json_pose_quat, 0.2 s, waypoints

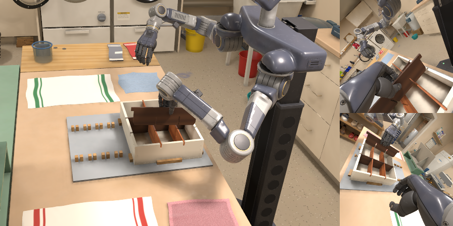R 420 -316 212, 11 10 -99, 50 86 14, 26, tips 15 26 124, 21 67 126, 3 67 125, -12 67 122, -28 69 110. L 414 78 180, 0 -18 -98, 37 91 -17, 0, tips 16 -42 123, 21 -57 125, 2 -52 124, -12 -49 121, -27 -52 110. Base. Camera 831 1412 1007, -25 -82 -51, -96 26 7
{"right": {"position": [0.420, -0.316, 0.212], "rotation": [0.041, 0.260, 0.963, 0.061], "gripper": 0.026, "thumb": [0.015, 0.026, 0.124], "index": [0.021, 0.067, 0.126], "middle": [0.003, 0.067, 0.125], "ring": [-0.012, 0.067, 0.122], "little": [-0.028, 0.069, 0.110]}, "left": {"position": [0.414, 0.078, 0.180], "rotation": [0.019, 0.189, 0.978, -0.089], "gripper": 0.000, "thumb": [0.016, -0.042, 0.123], "index": [0.021, -0.057, 0.125], "middle": [0.002, -0.052, 0.124], "ring": [-0.012, -0.049, 0.121], "little": [-0.027, -0.052, 0.110]}, "base": [0.000, 0.000, 0.000]}

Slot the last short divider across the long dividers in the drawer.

{"right": {"rotation": [0.041, 0.258, 0.963, 0.059], "thumb": [0.016, 0.025, 0.124], "index": [0.021, 0.068, 0.126], "ring": [-0.012, 0.068, 0.122]}, "left": {"position": [0.417, 0.078, 0.145], "rotation": [0.009, 0.167, 0.982, -0.087], "thumb": [0.018, -0.076, 0.102], "index": [0.020, -0.032, 0.112], "middle": [0.005, -0.041, 0.119], "ring": [-0.012, -0.044, 0.119], "little": [-0.028, -0.053, 0.110]}, "base": [0.001, 0.000, 0.000]}
